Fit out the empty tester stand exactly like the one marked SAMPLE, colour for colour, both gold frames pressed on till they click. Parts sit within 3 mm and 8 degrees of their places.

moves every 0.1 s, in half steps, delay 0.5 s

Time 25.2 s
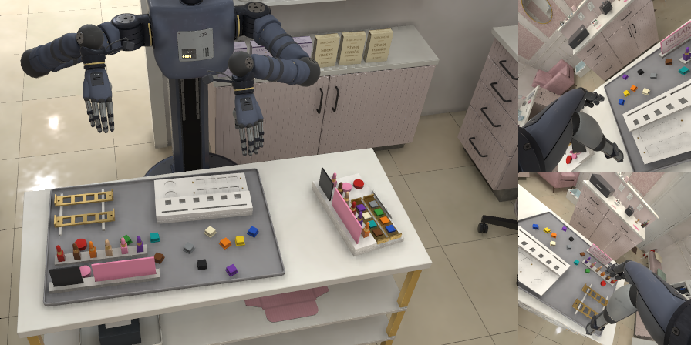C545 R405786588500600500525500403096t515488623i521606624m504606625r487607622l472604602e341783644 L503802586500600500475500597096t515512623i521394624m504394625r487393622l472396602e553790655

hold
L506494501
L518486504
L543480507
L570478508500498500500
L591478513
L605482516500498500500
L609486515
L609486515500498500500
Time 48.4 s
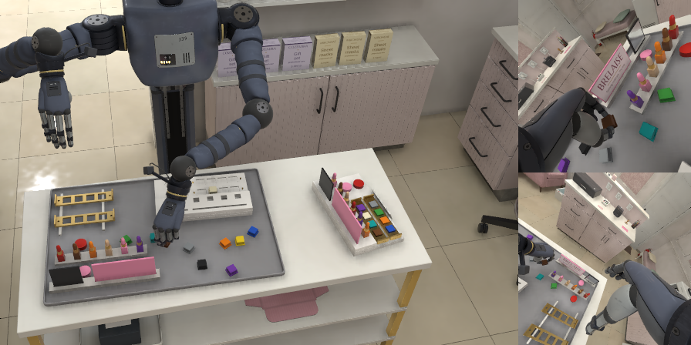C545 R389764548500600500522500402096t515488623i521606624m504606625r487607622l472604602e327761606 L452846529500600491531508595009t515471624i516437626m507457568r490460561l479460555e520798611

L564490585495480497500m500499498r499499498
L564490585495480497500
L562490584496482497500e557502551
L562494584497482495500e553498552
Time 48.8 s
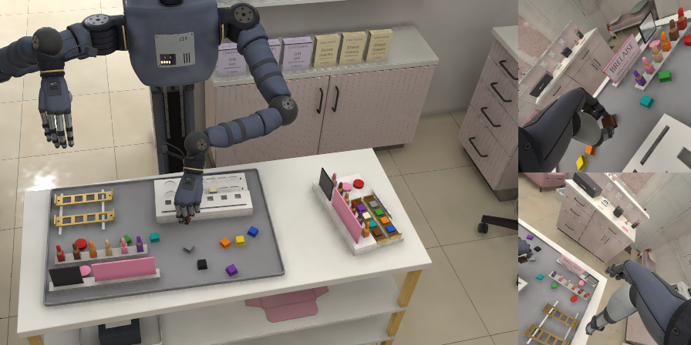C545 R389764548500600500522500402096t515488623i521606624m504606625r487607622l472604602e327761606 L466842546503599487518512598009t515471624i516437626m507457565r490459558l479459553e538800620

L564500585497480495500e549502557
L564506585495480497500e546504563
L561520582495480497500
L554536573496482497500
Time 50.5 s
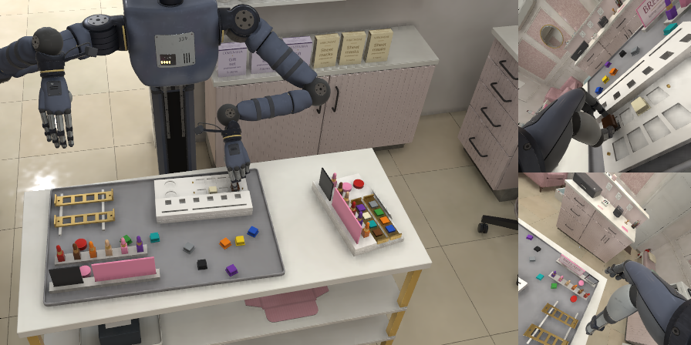C545 R389764548500600500522500402096t515488623i521606624m504606625r487607622l472604602e327761606 L498854589514597480485522596010t515471624i516437626m507455562r490457556l478458551e564807653

L504504501501502515500
L506504501503502515500
L506502501503502513500
hold
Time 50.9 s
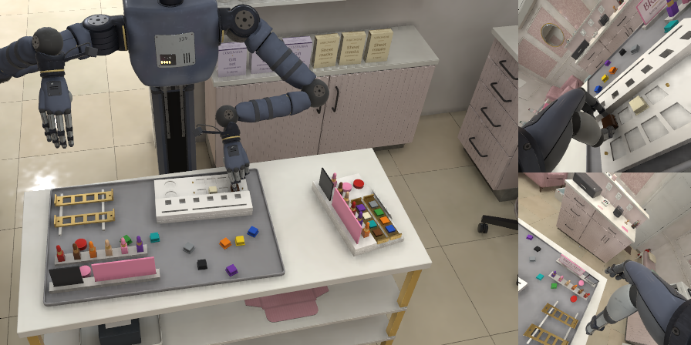C545 R389764548500600500522500402096t515488623i521606624m504606625r487607622l472604602e327761606 L498856589515597480483522596010t515471624i516437626m507455562r490457556l478458551e562809652

hold
hold
Lt502491498i501510497
L500500502t500497499i500503499
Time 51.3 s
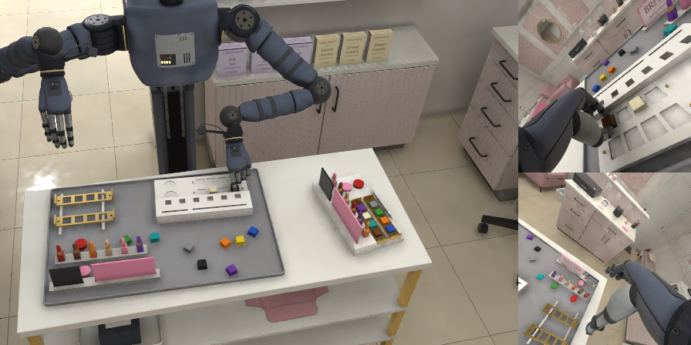C545 R390764548500600500522500402096t515488623i521606624m504606625r487607622l472604602e327761606 L498856589506598481483519597010t515471624i516437626m507455562r490457555l478458551e566806656

Lt500501500i500499500
L499498504t500502500i500498500
L499490504t500504500i500498500
L498482502t500505500i500497500
L489472492t500507500i500492500m500501505r500500503l501502503
L476468479502498500500t500505500m500502507r500501504l501503505
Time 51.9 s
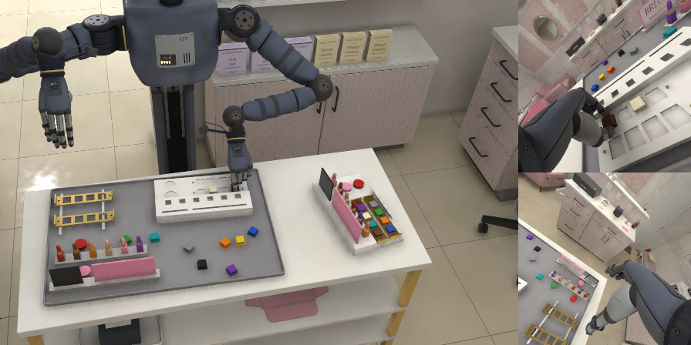C545 R389764548500600500522500402096t515488623i521606624m504606625r487607622l472604602e327761606 L498856589504598482483519597011t515471624i515436626m507455562r490457555l478458551e566806657

L454470458504498501500m499501508r500502507l500501503
L433476441504496501500m499500506r500501504l500501505e440516416
L422482433504496501500m500500505r500500504e425514409
L421488428506496501500i500501500m500500502r500500502l501501504e420512414
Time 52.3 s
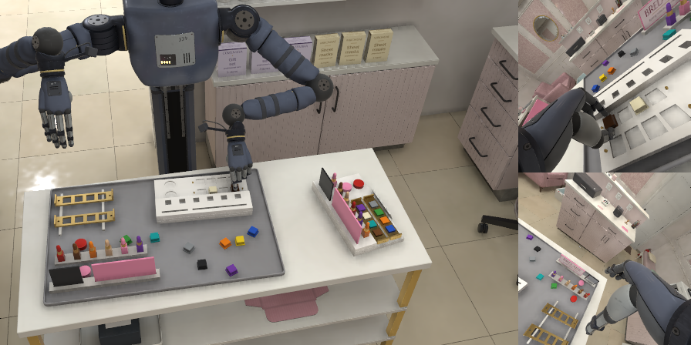C545 R389764548500600500522500402096t515488623i521606624m504606625r487607622l472604602e327761606 L498854589504598482483519597018t515476624i515432626m507455562r490457556l478458551e566806655

L421492428506498501500m500500502r500500502e416510423
L421492430504498501500m500500501r500500502e412504431
L421494430504496501500e411498437
L419496428504496503500r500501501e410494442
